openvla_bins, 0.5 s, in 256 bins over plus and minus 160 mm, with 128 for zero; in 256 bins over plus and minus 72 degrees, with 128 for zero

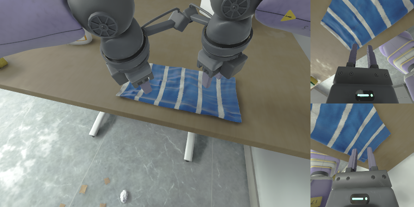R 127 -57 324, 18 41 90, 80 -58 11, 24. L -25 -45 316, 16 32 94, 45 82 -35, 24. Camera 1040, 0 -62 -79

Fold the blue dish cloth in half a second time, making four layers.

102 92 158 132 145 183 91 167 133 127 116 101 77 90
